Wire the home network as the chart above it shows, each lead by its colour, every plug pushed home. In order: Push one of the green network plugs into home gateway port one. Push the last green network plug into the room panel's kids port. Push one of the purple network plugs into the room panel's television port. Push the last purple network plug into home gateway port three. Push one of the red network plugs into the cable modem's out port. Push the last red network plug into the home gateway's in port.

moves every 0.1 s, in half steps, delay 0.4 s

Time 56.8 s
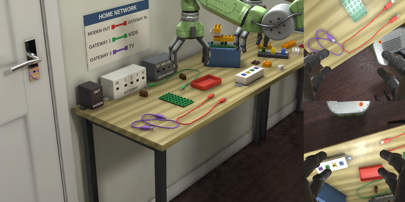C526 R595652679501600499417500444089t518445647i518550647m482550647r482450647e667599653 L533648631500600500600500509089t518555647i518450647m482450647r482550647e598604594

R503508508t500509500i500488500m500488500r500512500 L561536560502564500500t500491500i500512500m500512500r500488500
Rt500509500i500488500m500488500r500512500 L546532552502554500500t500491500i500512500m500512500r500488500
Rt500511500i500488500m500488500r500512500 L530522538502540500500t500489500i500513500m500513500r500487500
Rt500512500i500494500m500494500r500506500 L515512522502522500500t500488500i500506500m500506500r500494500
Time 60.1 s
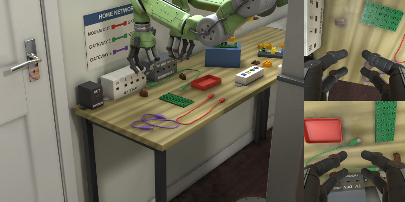C526 R521663692500600500428500431023t518480646i518520646m482520646r482480646e595605675 L485661651500600500588500453024t518520646i518480647m482480647r482520647e545610605

hold
hold
hold
hold
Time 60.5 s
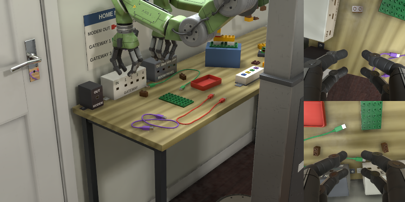C526 R509663691500600500430500429023t518480646i518520646m482520646r482480646e587605677 L475661650500600500589500455024t518520646i518480647m482480647r482520647e538610605

hold
hold
hold
hold
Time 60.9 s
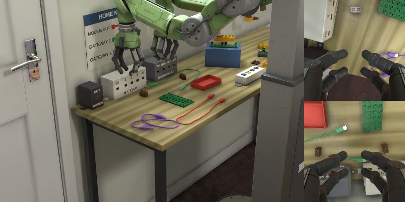C526 R511663691499600500430500429023t518480646i518520646m482520646r482480646e587605677 L477660650500600500589500455024t518520646i518480647m482480647r482520647e538610605

hold
R496508503503500504500
R489522506505500505500
R479544509510500511500
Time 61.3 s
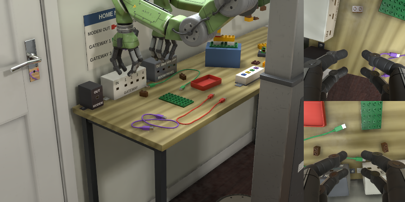C526 R510663691500600500430500429023t518480646i518520646m482520646r482480646e586605677 L475661650500600500589500455024t518520646i518480647m482480647r482520647e538610605

R472560512512500514500
R468568513515500518500
R468566515515500518500
R475550512513500516500
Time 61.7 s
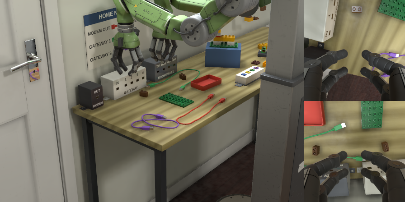C526 R509666692497600502430500429023t518480646i518520646m482520646r482480646e586607677 L476661650500600500589500455024t518520646i518480647m482480647r482520647e538610605

R485532506508500511500
R492516503
R498506500501500504500
hold
